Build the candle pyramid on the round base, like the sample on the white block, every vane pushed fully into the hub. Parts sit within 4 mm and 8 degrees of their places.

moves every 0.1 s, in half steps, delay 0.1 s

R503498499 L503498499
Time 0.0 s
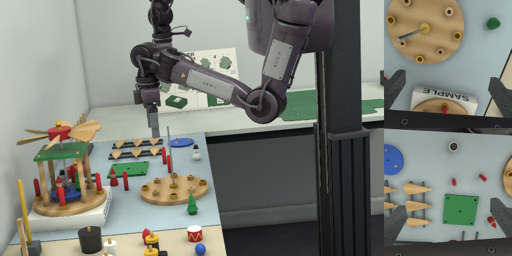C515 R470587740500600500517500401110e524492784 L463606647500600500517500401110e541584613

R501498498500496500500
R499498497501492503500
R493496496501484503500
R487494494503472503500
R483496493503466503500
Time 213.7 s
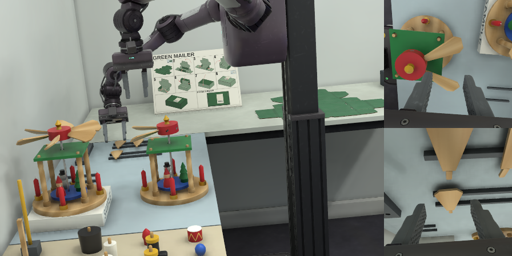C515 R413648780506577436600500510059e475550823 L453582658500600500400500497040e508499611

hold
R504504495
R504512487499502502500
R505522478
R505528477
R505526478
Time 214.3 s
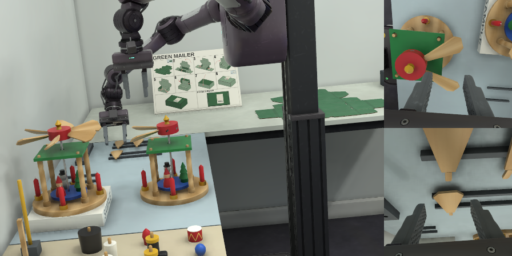C515 R413652777505577436600500509059e475554821 L453582658500600500400500497040e508499611

R504520480
R505514485
R506510489
hold
hold
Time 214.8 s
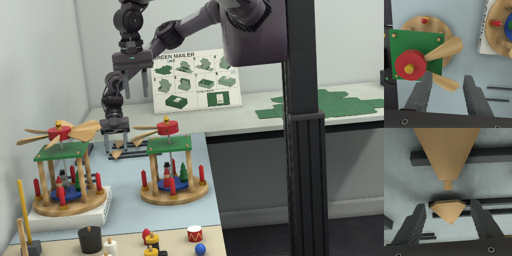C515 R414657773506577436600500509059e475557818 L453582658500600500400500497040e508499611

R502498501500500500477
hold
hold
hold
hold
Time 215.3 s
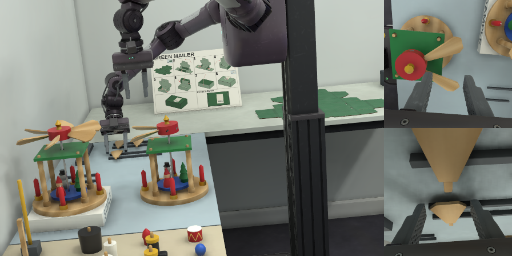C515 R414657773506577436600500509050e475557818 L453582658500600500400500497040e508499611

hold
hold
hold
R504482499499500502500
R508464496
R520446483498500506500
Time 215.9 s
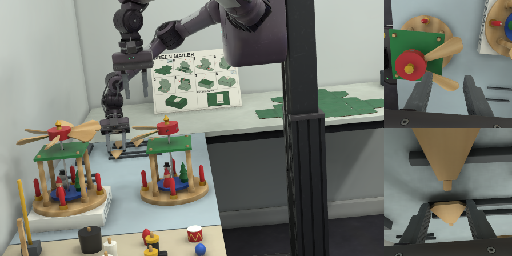C515 R414655773505577436600501509047e476554822 L453582658500600500400500497040e508499611

R536432467498500512500e534464572
R551428453498500512500e543466568
R563434442497500510500
R567444435497498510500
R568450432498498508500
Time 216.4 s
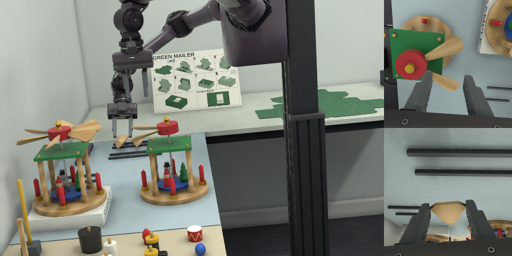C515 R426637761497576435599511508047e488547840 L453582658500600500400500497040e508499611

R570452432499500508500
R569452434499500510500
R570452432498500512500
R570454432498500512500
R570456432498500514500
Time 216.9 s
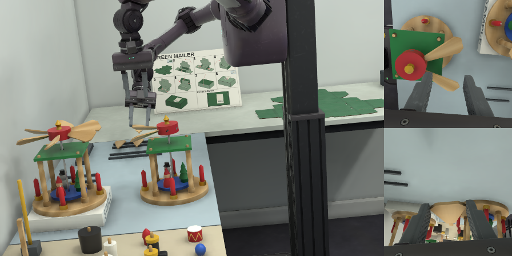C515 R445624742489575435598521508047e495546845 L453582658500600500400500497040e508499611

R568458432499502516500e497502497
R567460429498502518500e487504489
R566462427498502518500
R562464425498504518500
R557468422500504521500
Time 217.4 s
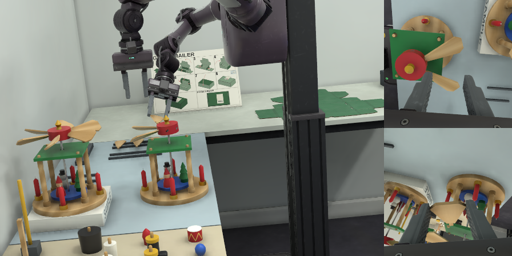C515 R463613723476571434593536506047e491549841 L453582658500600500400500497040e508499611

R543476419500504521500
R528482421498504518500e450540427
R516492438498502512500e461526439
R506496462
R503498484
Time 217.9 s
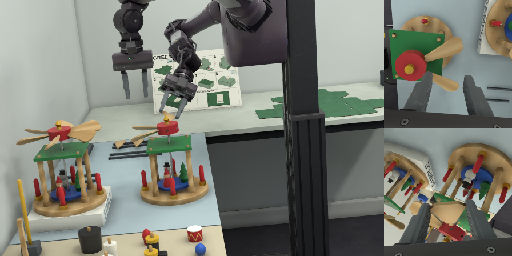C515 R471608702464566434587550503047e480558825 L453582657500600500400500497040e508499611

hold
hold
R501498503
R500498500500502500500
R501500490501502498500
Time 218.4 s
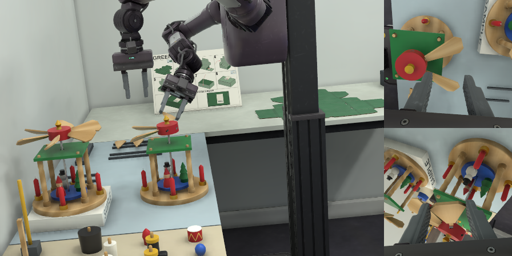C515 R471608701464566434587550502047e479558824 L453582658500600500400500497040e508499611

R504500482500502494500
R504500480501502492500
R504500480500502494500
R503498484
R504498489
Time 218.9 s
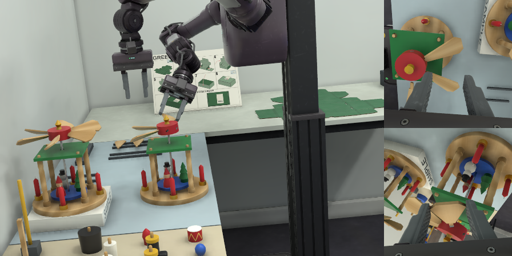C515 R472608696466568435589545501047e476560818 L453582658500600500400500497040e508499611

R503498490
R503500490
R503500490
R502498492
R501498496
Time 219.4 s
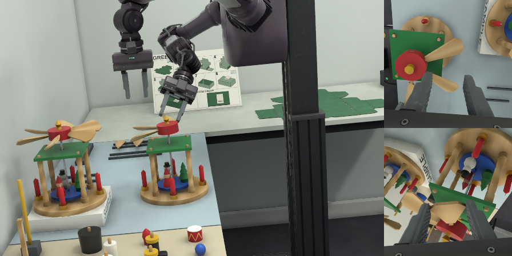C515 R472608693466568435589545501047e475562814 L453582658500600500400500497040e508499611

hold
hold
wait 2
R501500503
R501500504
hold
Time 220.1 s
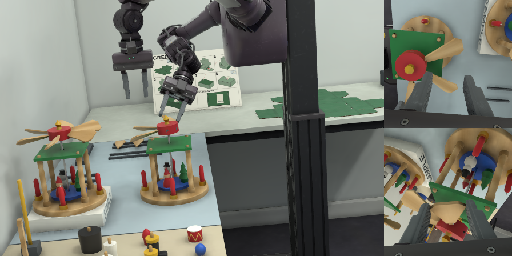C515 R472609692466568435589545501047e475562814 L453582658500600500400500497040e508499611

hold
hold
R501498496
R501498492
R502498492
R502500494
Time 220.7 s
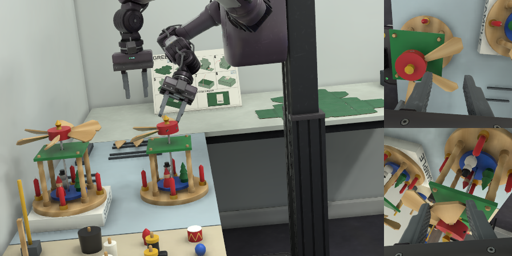C515 R471609691466568435589545501047e475562812 L453582658500600500400500497040e508499611

R501500498
R502498501500500500524
R502498501
hold
hold
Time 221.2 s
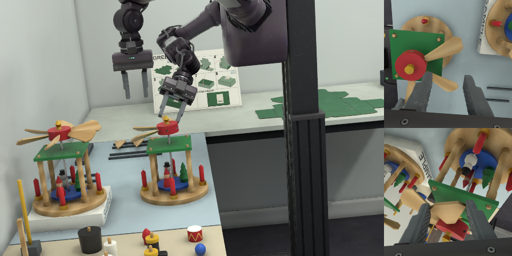C515 R471609690466568435589545501058e474562812 L453582658500600500400500497040e508499611

hold
hold
hold
R502504501499500502500
R498510499500500506500
R494510500500496506500
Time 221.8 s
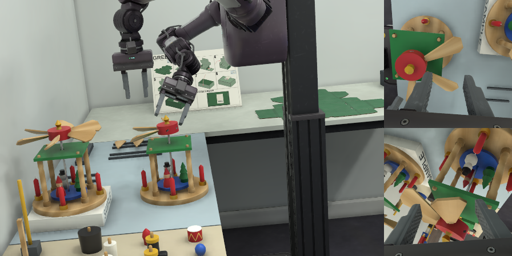C515 R471609690465568435589546501071e475563812 L453582658500600500400500497040e508499611

R494506500500492506488
R490504499499486504500
R484502499499480502500e494478511
R478500497499474502500e491472510
R475500494500468500500
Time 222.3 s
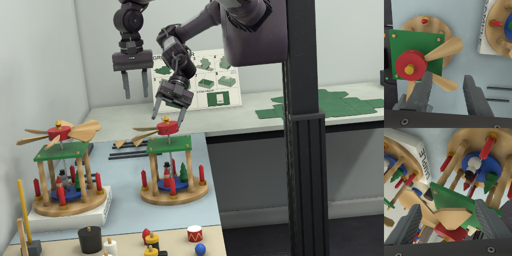C515 R467611689471566431586550512060e473558814 L453582658500600500400500497040e508499611

R473500493500464500500
R473498493500464500500
R476498490500466500500
R477496486500466500500
R478496484500466500500
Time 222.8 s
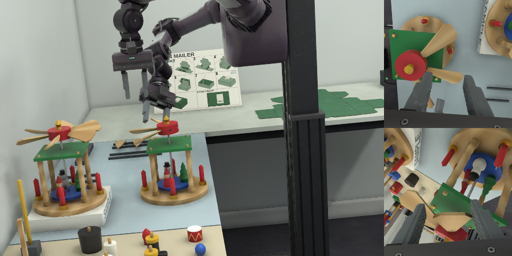C515 R460612686495566425577550540059e470553811 L453582658500600500400500497040e508499611

R478498484500466500500
R478500483500464500500
R481498481500464500500
R483498480500466500500
R483498480500466500500
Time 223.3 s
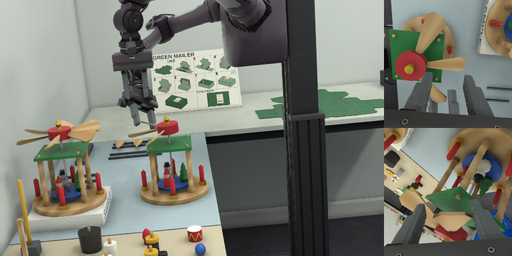C515 R453611681521567428559550564059e464547798 L453582658500600500400500497040e508499611

R487498481500468500500
R489498482500472500500
R493498483500478500500
R495498488500484500500
R498496493500488500500
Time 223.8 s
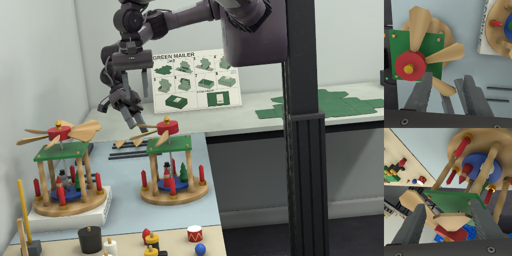C515 R449611675539566436540550577059e462541781 L453582657500600500400500497040e508499611

R501496496499492502500
R502498501499496502500
hold
hold
hold
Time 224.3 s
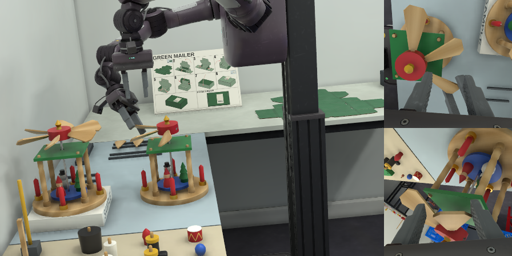C515 R449611674542567439536550579059e462540779 L453582658500600500400500497040e508499611

R491500508
R480500517
R469498526501502498500
R461498536503506497500
R455504555508512494500
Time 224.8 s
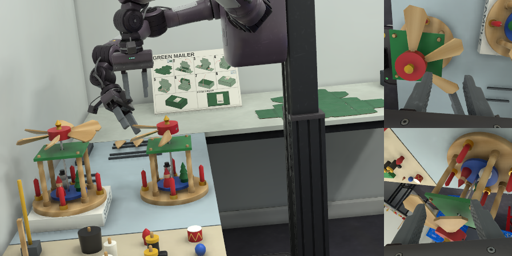C515 R442611679542567438538549579059e462539779 L453582657500600500400500497040e508499611

R455510576512520489500
R467514590513522487500
R481518599512522489500e501496568
R495522601511522491500e505500577
R507524603511520491500
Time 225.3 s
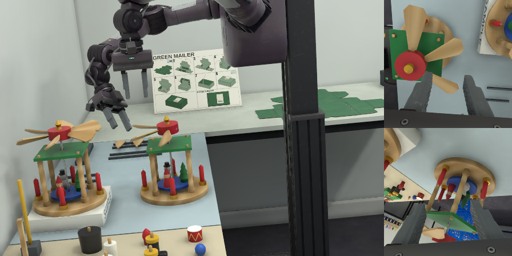C515 R433616703536570438558535573059e462539796 L453582658500600500400500497040e508499611

R512526600511518491500
R514526599509518490500
R514524601509520490500
R514524601511520491500
R514526601511522491500
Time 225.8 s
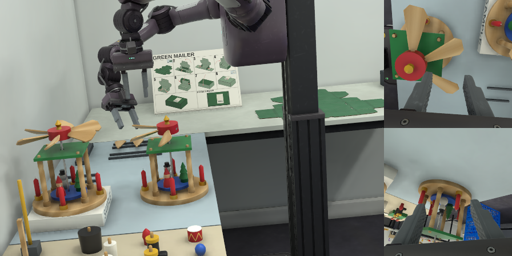C515 R436623731531573439574522564059e470541819 L453582658500600500400500497040e508499611

R514526601509524490500
R514524601509524490500
R514524599511524491500
R514524599509524492500
R516526600506524494500e545494548
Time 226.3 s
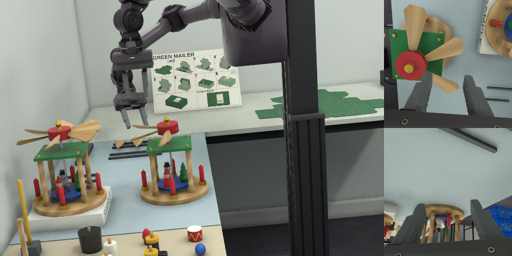C515 R440631760523576439588510546059e483542836 L453582658500600500400500497040e508499611

R514526599506524496500
R512522599504522495500
R515522597504520495500
R515524597501520496500
R513524597501518496500
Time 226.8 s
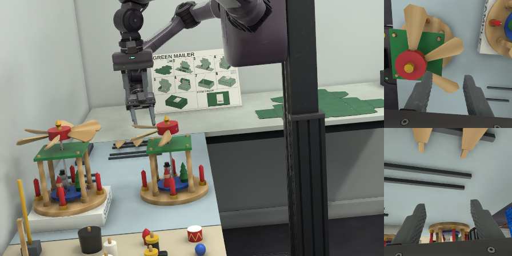C515 R443638787513577438597504526059e497541847 L453582658500600500400500497040e508499611

R512522599501518496500
R512524599499520497500
R514524595499520497500
R513520578499518496500
R509516556499516497500
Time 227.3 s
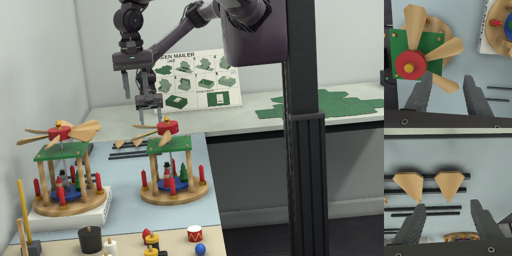C515 R446645813504577436600501508059e504542851 L453582658500600500400500497040e508499611

R505516523501510498500
R502516494
R500508487
R502502494
hold
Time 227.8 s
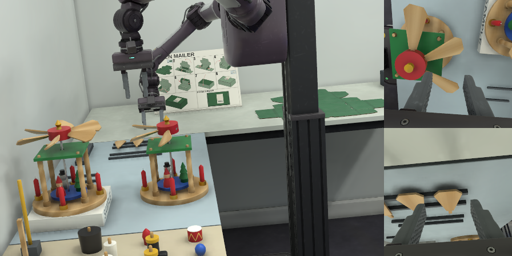C515 R447648816502577436600500503059e505543851 L453582658500600500400500497040e508499611

hold
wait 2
R501498496
hold
R501498496
hold
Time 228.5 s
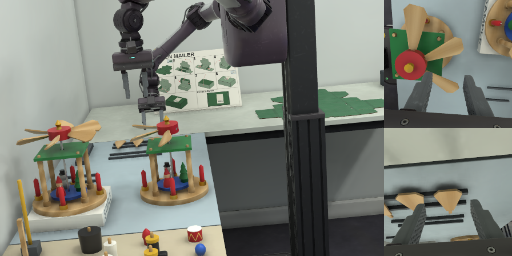C515 R447648815502577436600500503059e505543851 L453582658500600500400500497040e508499611

hold
hold
R502504492499500502496
R503514484
R503522478500502500500e486508491
R502526473
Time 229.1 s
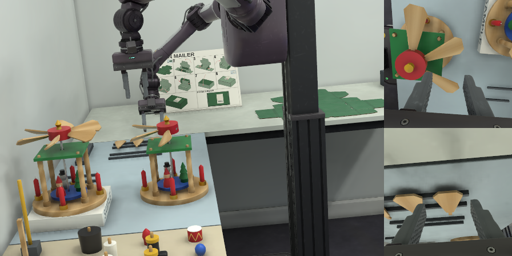C515 R447651812502577436600500503056e504544851 L453582658500600500400500497040e508499611

R502524475
R504522480
R502514486
R504510489
R502504492
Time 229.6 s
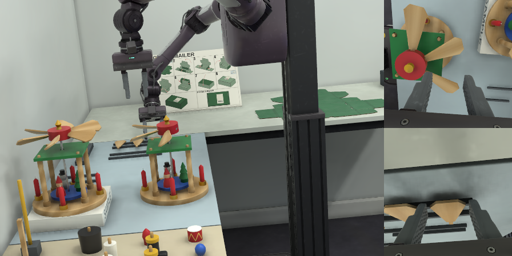C515 R447657807502577436600500503055e502547849 L453582658500600500400500497040e508499611

R501500496
hold
R503498499500500500481
hold
hold
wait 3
